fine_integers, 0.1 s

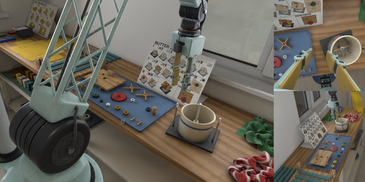R 688 11 209, -1 -2 -100, -29 -96 2, 54. Base. Camera -148 -395 716, 67 53 -53, 65 -76 7
68794,1060,20904,30908,-4501,-73,5450,0,0,0

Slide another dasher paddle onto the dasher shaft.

69853,5842,18766,31171,-3582,-7,5450,2,-7,0
